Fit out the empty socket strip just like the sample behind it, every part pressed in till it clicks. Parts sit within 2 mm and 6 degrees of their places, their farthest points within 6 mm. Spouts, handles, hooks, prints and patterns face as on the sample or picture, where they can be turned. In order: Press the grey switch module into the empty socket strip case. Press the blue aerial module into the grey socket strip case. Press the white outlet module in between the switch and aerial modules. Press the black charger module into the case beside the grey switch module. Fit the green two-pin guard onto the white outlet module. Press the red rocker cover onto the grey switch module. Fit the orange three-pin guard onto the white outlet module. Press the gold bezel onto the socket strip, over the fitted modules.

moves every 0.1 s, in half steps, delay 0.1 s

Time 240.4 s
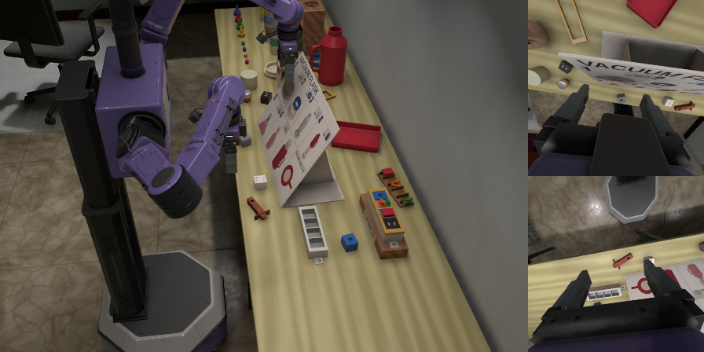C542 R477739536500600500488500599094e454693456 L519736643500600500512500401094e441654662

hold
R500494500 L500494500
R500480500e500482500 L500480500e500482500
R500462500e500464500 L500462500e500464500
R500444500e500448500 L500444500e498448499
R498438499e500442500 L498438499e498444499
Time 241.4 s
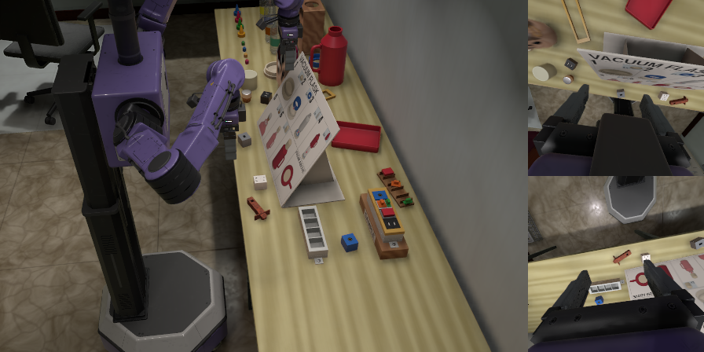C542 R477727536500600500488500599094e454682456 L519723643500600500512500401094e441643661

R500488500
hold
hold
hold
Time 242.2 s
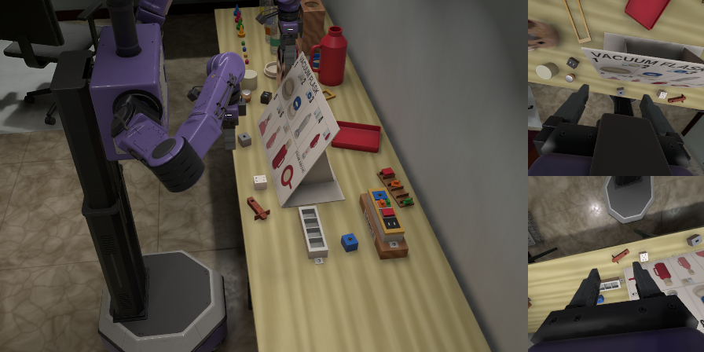C542 R477726541500600500495500600050e459674460 L519719643500600500512500401094e441638662

R509568616500544500500
R509574625502548501500
R508574629503548499500
R507576631503550499500 L500500500
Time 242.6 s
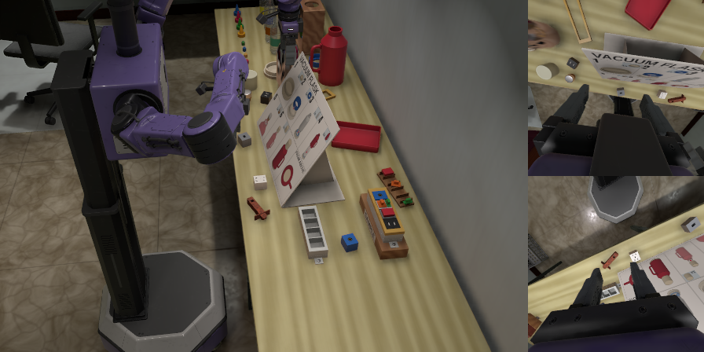C542 R479736558499600499517501599050e472671473 L519719643500600500512500401094e441638662

R507576631503550499500
R507576631503550499500e572538635
R508576629503550499500e559548634
R508576629503550499500
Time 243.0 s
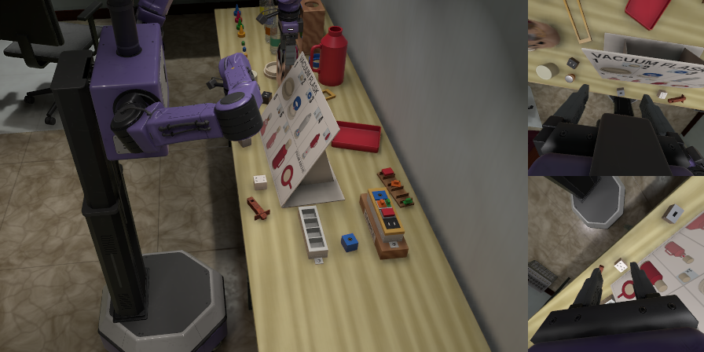C542 R480749579499600499543502590050e486673495 L519719643500600500512500401094e442638662

R509578627502550497500
R509578627502550497500
R509580627501550498500
R509580625503550499500
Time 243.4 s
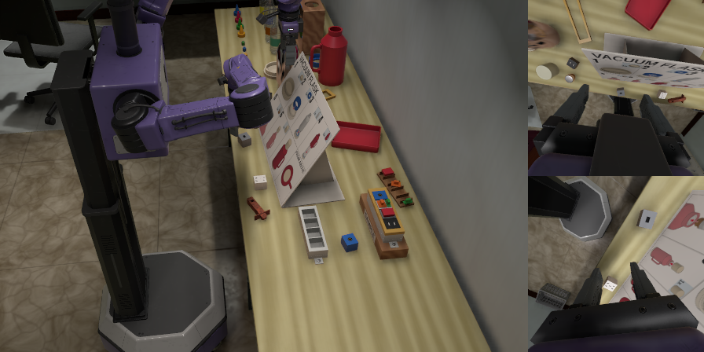C542 R482763602500600499569501572050e493684523 L519719643500600500512500401094e442638662

R508582622503550499500
R509584613503548499500
R507578593501538498500
R506568567502526497500
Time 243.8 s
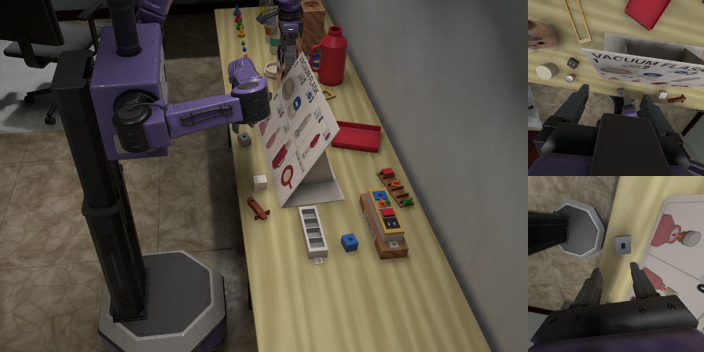C542 R483776620499600499586502552050e491695541 L519719643500600500512500401094e442638662

R504546540502514497500
R503526518
R501510505
hold
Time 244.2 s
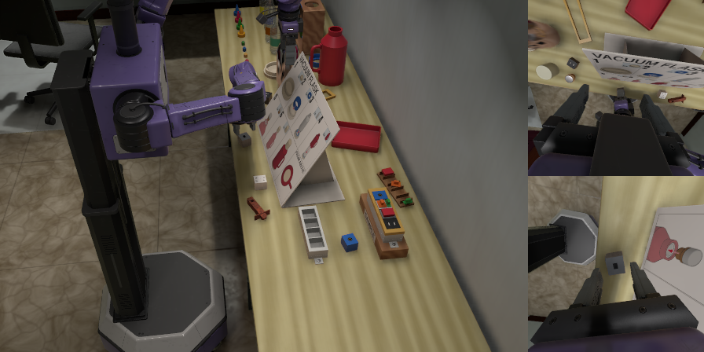C542 R483782625500600500589500546050e489700546 L519719643500600500512500401094e442638662

hold
hold
R498516499
R498532496
R498540496
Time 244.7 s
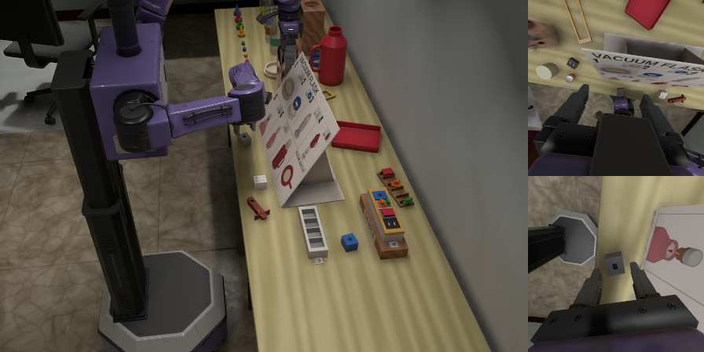C542 R484782625500600500589500546050e489700546 L519719643500600500512500401094e442638662

R499538497
R500526500
hold
hold
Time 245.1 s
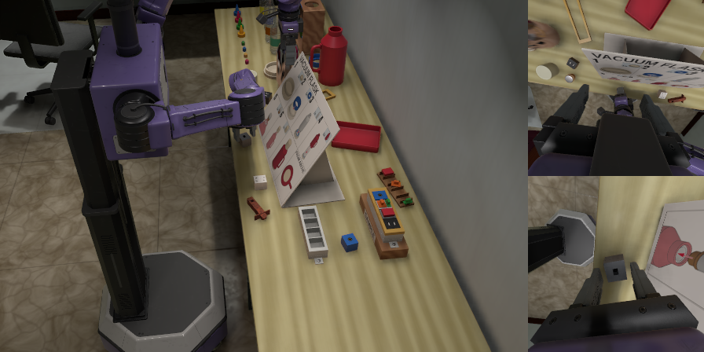C542 R483789625500600500589500546050e489704547 L519719643500600500512500401094e442638662

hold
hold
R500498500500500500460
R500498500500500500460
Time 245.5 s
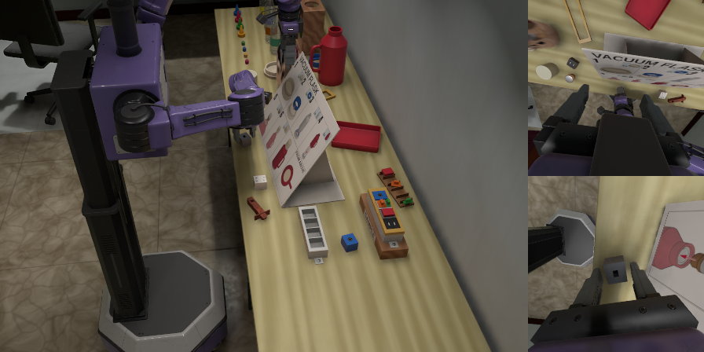C542 R483789625500600500589500546045e489704547 L519719643500600500512500401094e442638662

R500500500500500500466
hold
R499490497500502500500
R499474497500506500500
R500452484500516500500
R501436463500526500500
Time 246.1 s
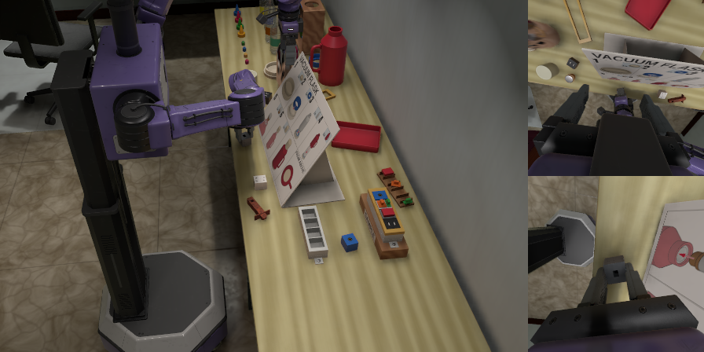C542 R483788625500600500589500545034e489703546 L519719643500600500512500401094e442638662

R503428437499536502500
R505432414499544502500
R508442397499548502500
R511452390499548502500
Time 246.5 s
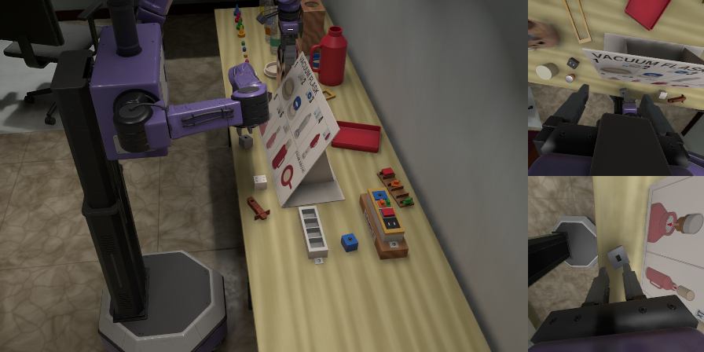C542 R484776615500600500597500526000e493695533 L519719643500600500512500401094e442638662

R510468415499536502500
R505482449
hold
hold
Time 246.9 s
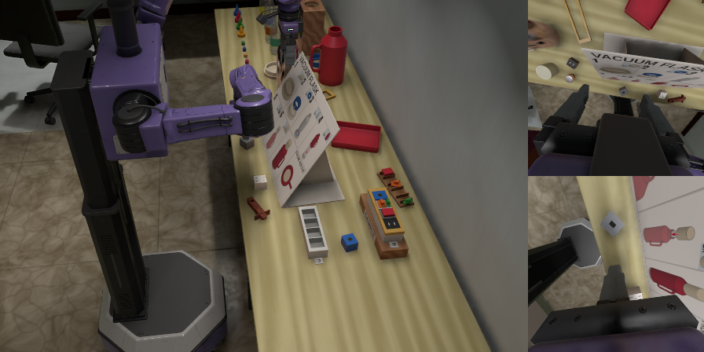C542 R485771602500600500600500507000e494692522 L519719643500600500512500401094e442638662

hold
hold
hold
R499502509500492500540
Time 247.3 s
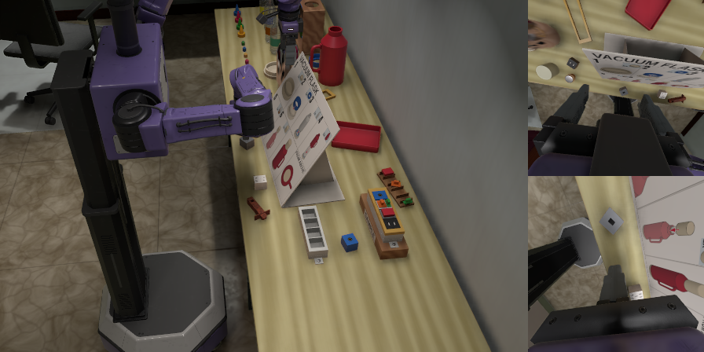C542 R485771602499600500600501507000e494692522 L519719643500600500512500401094e442638662

R499506521500484500540
R500510535500472500538
R499512544500462500500
R502514548500456500500
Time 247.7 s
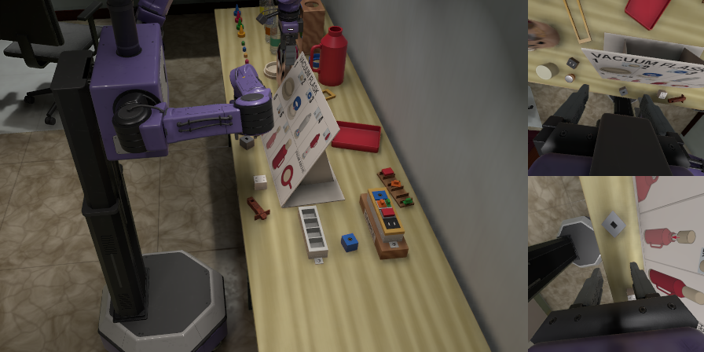C542 R485772605499600500599501517050e494692526 L519719643500600500512500401094e442638662

R500514549500452500500
R500516549501452498500
R500518549503450499500
R500524547503452499500
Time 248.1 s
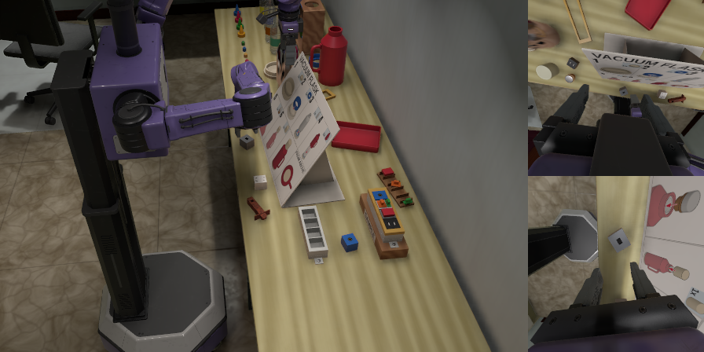C542 R485774612499600499592501539050e493693533 L519719643500600500512500401094e442638662

R499528544502454501500
R500536535500462500500
R501540526500472500500
R500532516501482498500
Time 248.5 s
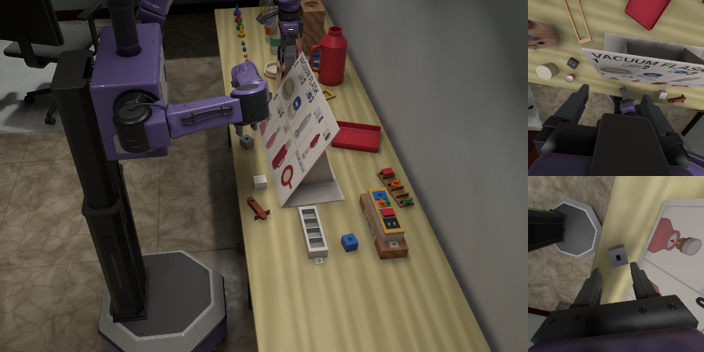C542 R486779620499600500578501563050e491697542 L519719643500600500512500401094e442638662

R500520507
hold
hold
hold
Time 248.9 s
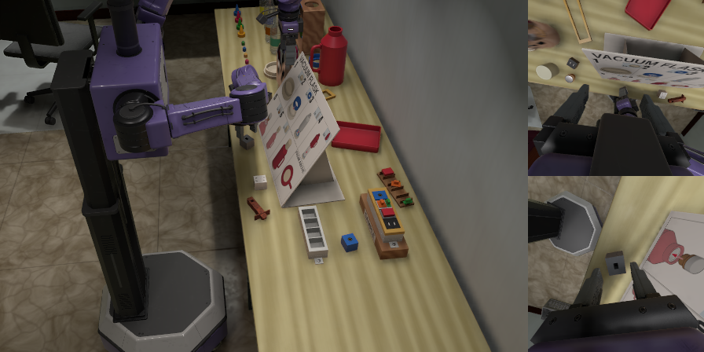C542 R486783621500600500574500567050e490698543 L519719643500600500512500401094e442638662

R497516501
R499532502
R499542502
R500538500
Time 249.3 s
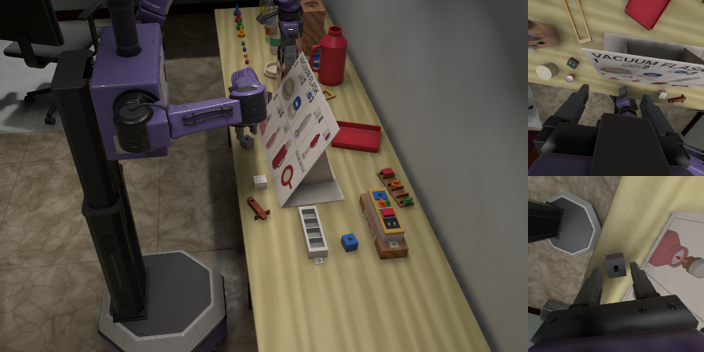C542 R485787622500600500574500568050e490701544 L519719643500600500512500401094e442638662

R500526500
hold
hold
hold
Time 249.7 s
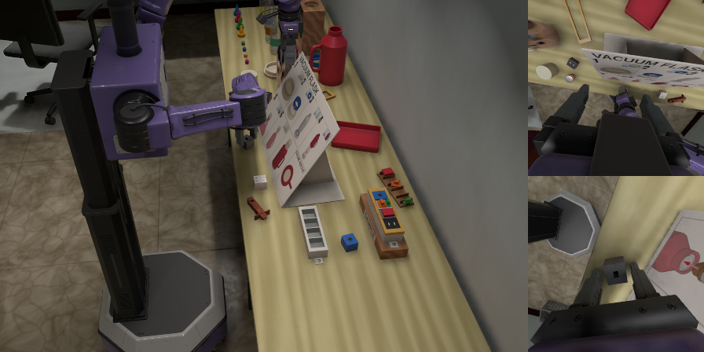C542 R485790622500600500574500567050e490703544 L519719643500600500512500401094e442638662

hold
R498500499500500500460
R498500499500500500460
R501500498500500500460
R501500498500500500490
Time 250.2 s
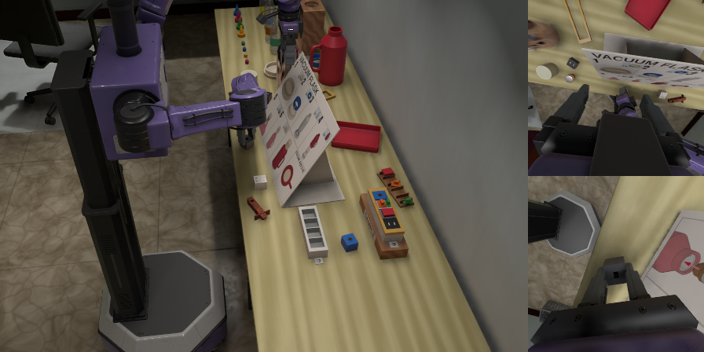C542 R485790622500600500574500567034e490703544 L519719643500600500512500401094e442638662

R500500500500500500490
R500500500500500500490
R500490500500504500500
R499472497500508500500
R500452484500518500500
R500438465500528500500
R500434442499540502500
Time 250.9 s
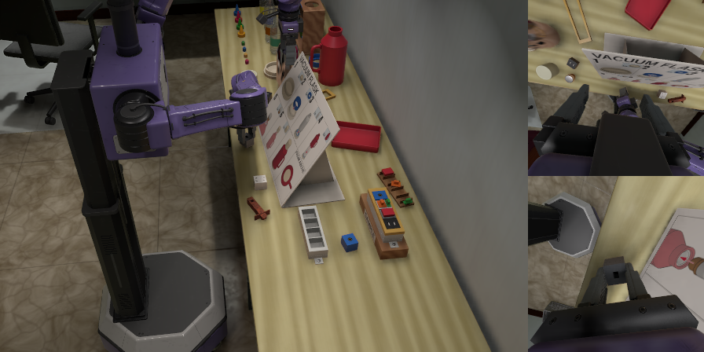C542 R485785620500600500578500563034e491699541 L519720643500600500512500401094e442638662

R501438421499546502500
R503446406499550502500
R506454398500550500500
R508460395500550500500
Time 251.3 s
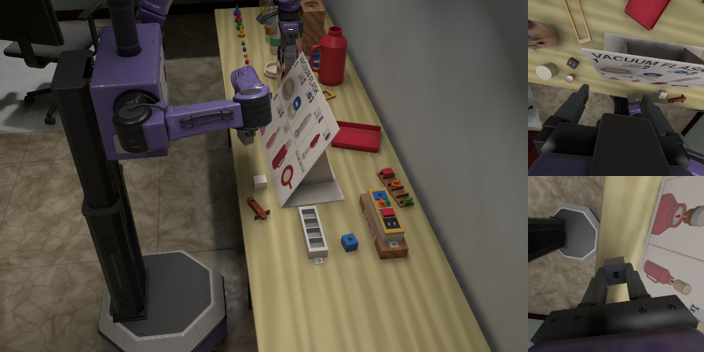C542 R486775608500600501591500541034e494693526 L519719643500600500512500401094e442638662

R510466394499552502500
R514472392497552501500
R519474392497552501500
R521478391497552501500
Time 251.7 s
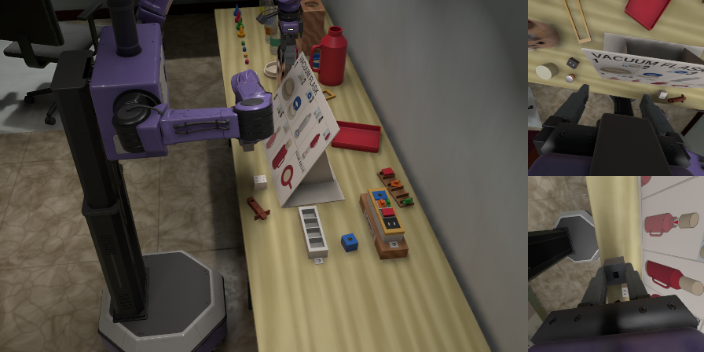C542 R488770591500600501599500514034e494689509 L519719643500600500512500401094e442638662

R526478392499552502500
R530480392499552502500
R534482394500552500500
R538484395498552499500
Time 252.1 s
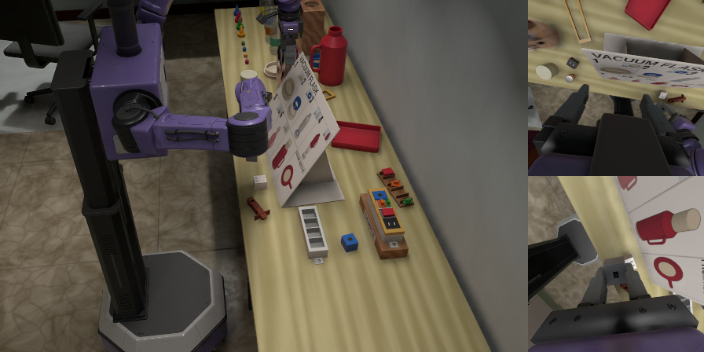C542 R492766574500600501599500485034e488687491 L519719643500600500512500401094e442638662

R540486396498550499500
R545486399499550502500
R548486401499552502500e447506421
R553490401499552502500e447512428
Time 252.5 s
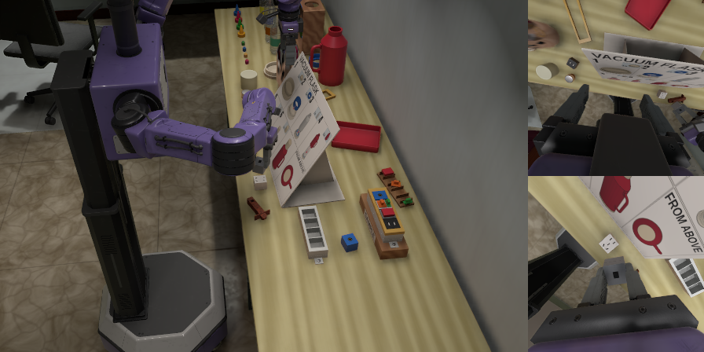C542 R499764557500600501590500457034e480687476 L519719643500600500512500401094e442638662

R556490403498552499500
R560494405498550499500
R563496407498550499500
R566500411500550500500
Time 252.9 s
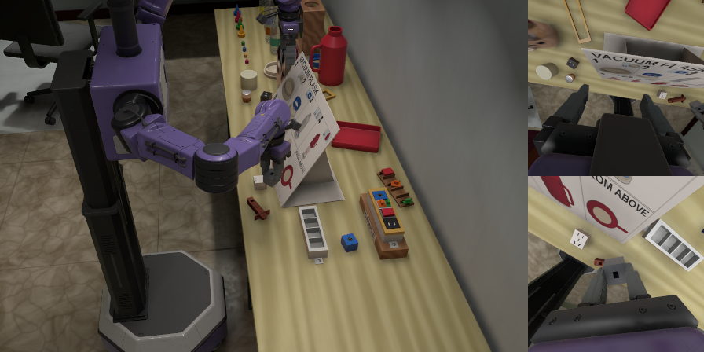C542 R507762543500600501577501436034e474688468 L519719643500600500512500401094e442638662

R569502413500552500500
R572508415500552500500
R576514417498552499500
R575524422498550499500
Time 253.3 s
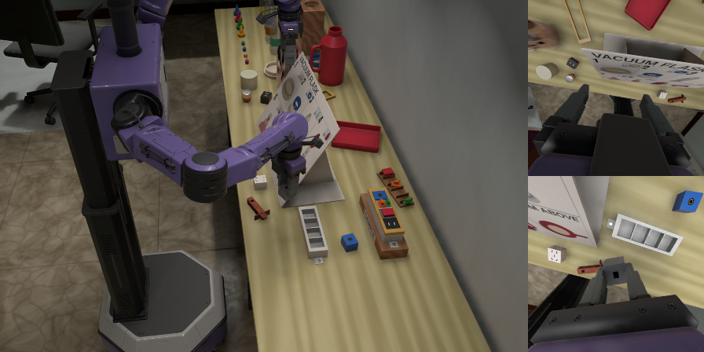C542 R518762529500600501555501416034e469690463 L519719643500600500512500401094e442638662

R574534428498550499500
R566548437500550500500
R556562450500546500500
R541570464498536499500
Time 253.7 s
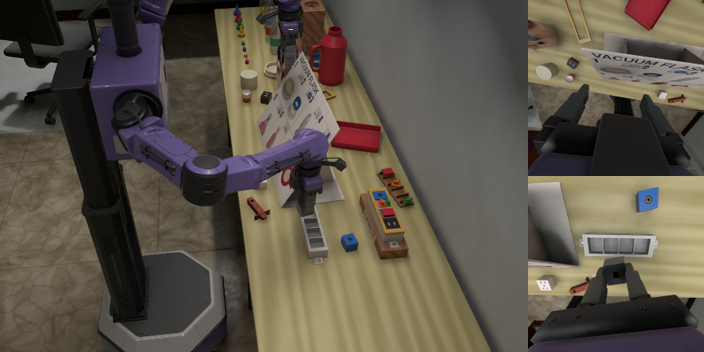C542 R530767517500600501529501404034e469692463 L519719643500600500512500401094e441638662

R523566481498524499500
R510550492
R503530499
hold
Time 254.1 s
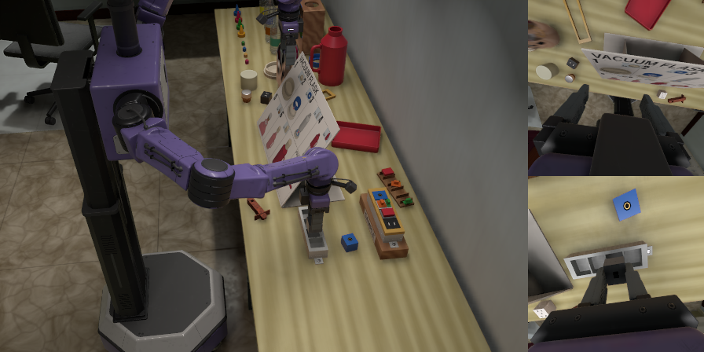C542 R536779512500600500512500401034e472696465 L519719643500600500512500401094e442638662

hold
hold
hold
R499504502501498498500
R501508503
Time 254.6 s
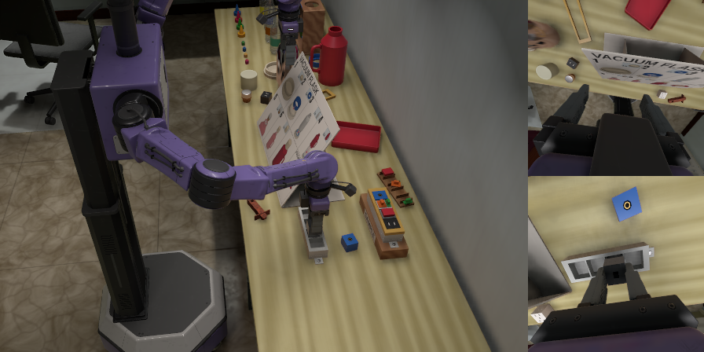C542 R536780512500600500512500401034e472696465 L519719643500600500512500401094e442638662

R499518502
R499526502
R499534502
R500538500
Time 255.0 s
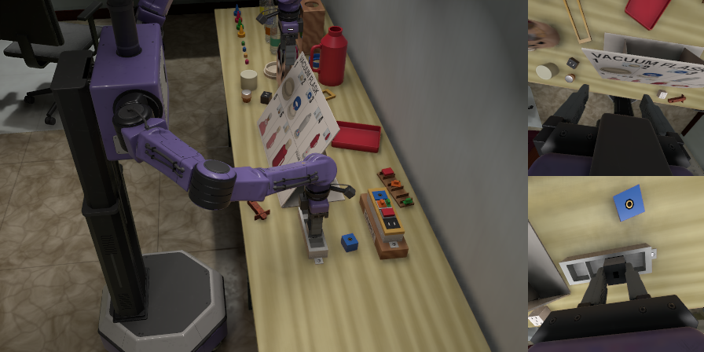C542 R536783513501600500513500401034e472697466 L519719643500600500512500401094e442638662

R499530502
hold
hold
R499512502500498500510
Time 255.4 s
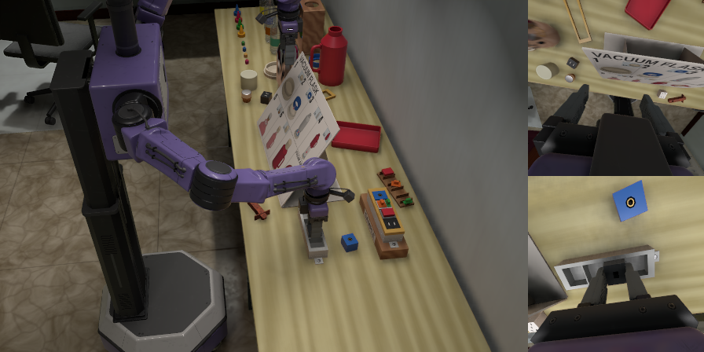C542 R536786513501600500513500401034e473699466 L519719643500600500512500401094e442638662

R499512502499498502507
hold
R502500501500500500500
R500496500
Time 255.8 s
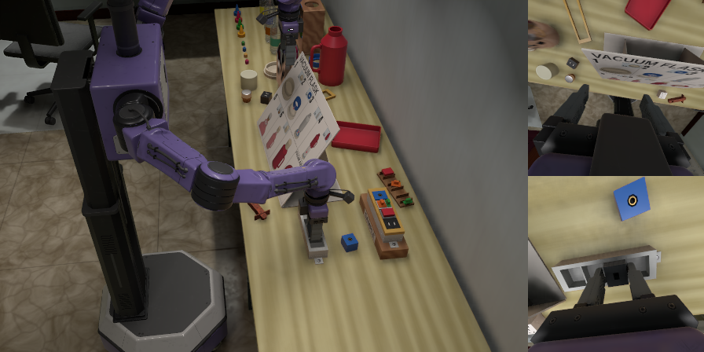C542 R536787513501600499513499401041e474699467 L519719643500600500512500401094e442638662

R500478500
R501460498
R500460500
R500470500
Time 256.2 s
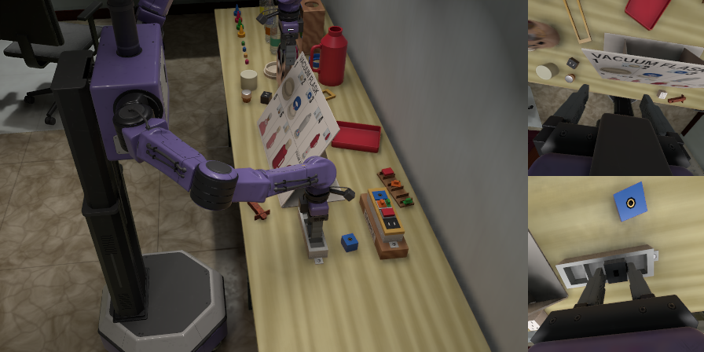C542 R536784513501600500513500401041e473698466 L519719643500600500512500401094e442638662

hold
R500492500
hold
hold
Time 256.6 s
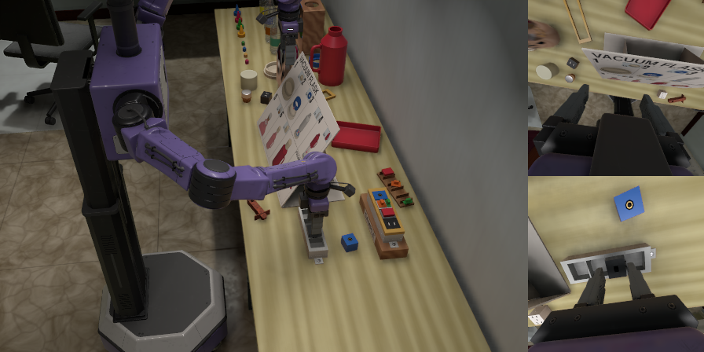C542 R536781513501600500513500401041e472697465 L519719643500600500512500401094e442638662

hold
R500500500500500500471
hold
hold
hold
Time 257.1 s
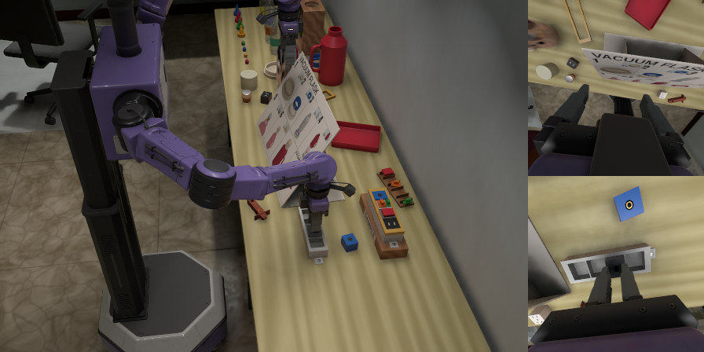C542 R536781513501600500513500401012e472697465 L519719643500600500512500401094e442638662

R500504500
R500512500
R500524500
R500536500
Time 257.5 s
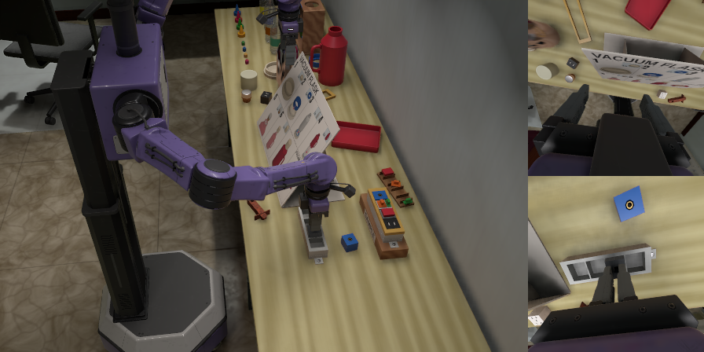C542 R536783513501600500513500401012e473697466 L519719643500600500512500401094e442638662

R498544499
R497546501
R497548501
hold
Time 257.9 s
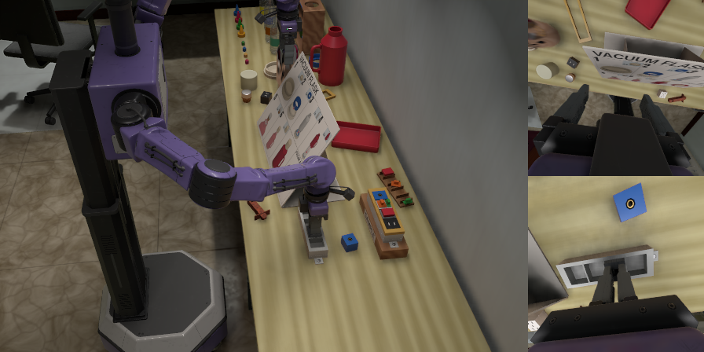C542 R536785513502600500513500401012e473698466 L518719643501600500512500401094e442638662

hold
hold
hold
R508506498 L511504497
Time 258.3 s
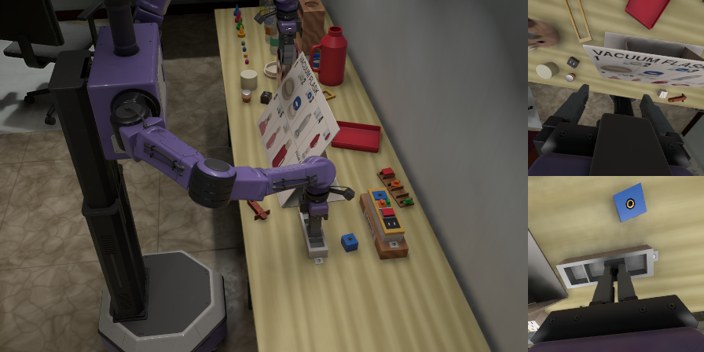C542 R536785513502600500513499401012e474698467 L518719643501600500512500401094e442638662

hold
R508506498500500500500
hold
hold
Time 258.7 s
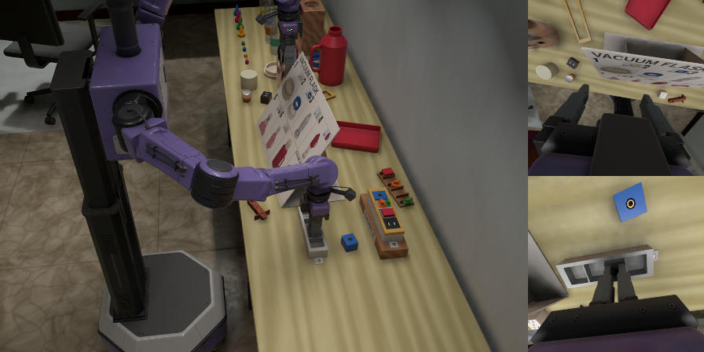C542 R536785513500600500513500401012e474698467 L519719643500600500512500401094e441639662

hold
R505504499 L505502499
R504504498
R502502497
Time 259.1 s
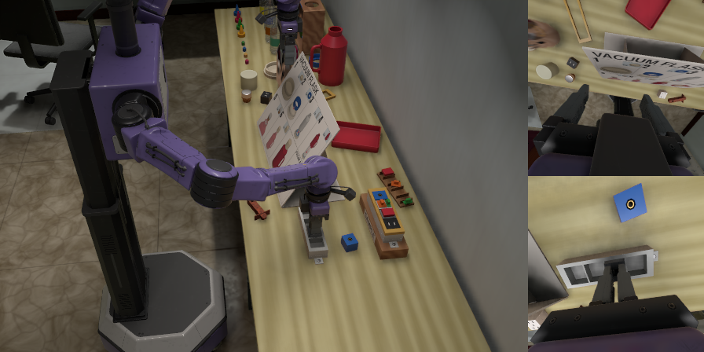C542 R536785513500600500513500401012e474698467 L519719643500600500512500401094e442638662

hold
hold
R501500498
R505486499
R511468497500496500500
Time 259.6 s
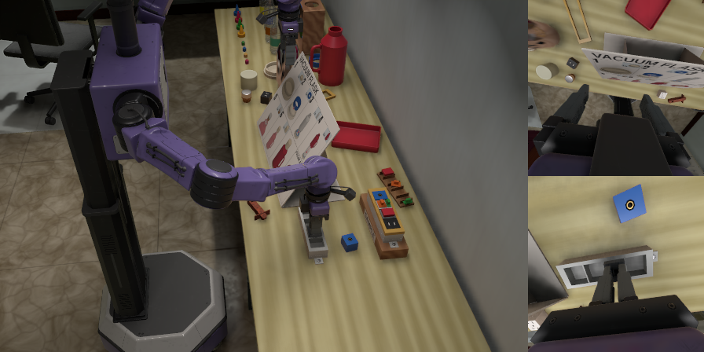C542 R536784512501600500513500401012e473698466 L519720643500600500512500401094e442638662

R536458491500490500500
R569460483500484500500
R599474476500478500500
R617492473500476500540 L501502503
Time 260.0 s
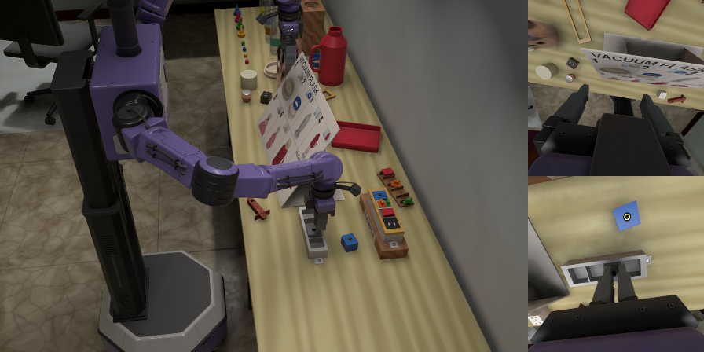C542 R543778510501600500519500402012e477696470 L519719643500600500512500401094e442638662

R609514475500478500540 L502502501
R581532481500484500538
R547536489501490498500
R522526495
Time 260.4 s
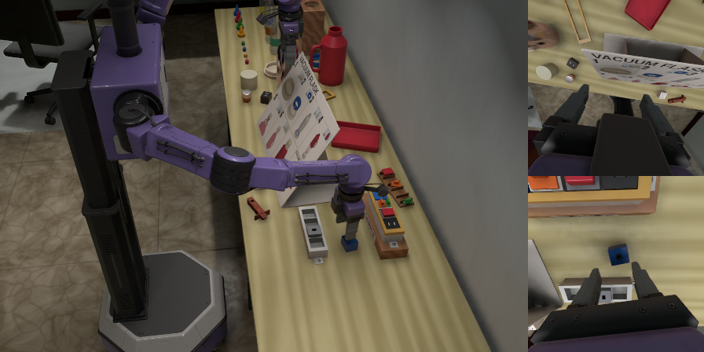C542 R560781507500600500530500404055e485699481 L520720643500600500512500401094e442638662

hold
hold
R501502498
hold
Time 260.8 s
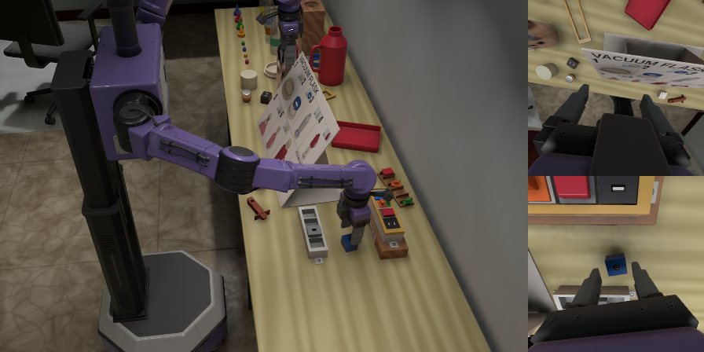C542 R561783506501600501531500405055e485701482 L519720643500600500512500401094e442638662

hold
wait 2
R500502500
R498514499499500502500
R497528501498500503500
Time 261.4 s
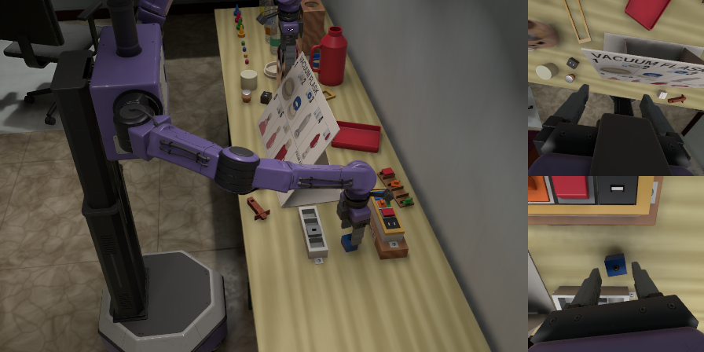C542 R561784506501600500531500405055e485701482 L519720643500600500512500401094e442638662

R497536501
R497536501
R498524499
hold
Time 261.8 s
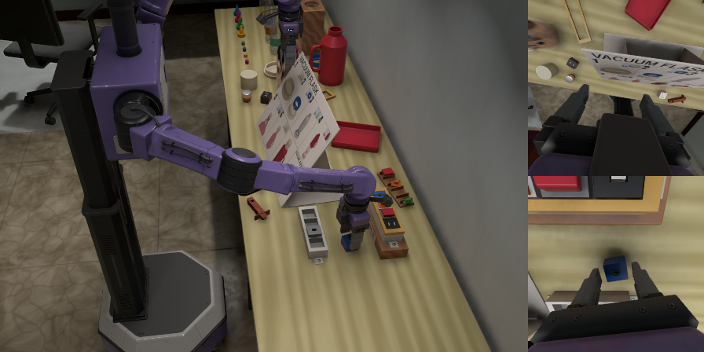C542 R561789506500600500531500405055e486704484 L519720643500600500512500401094e442638662

R500504500
hold
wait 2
R500500500500500500460
R500500500500500500460
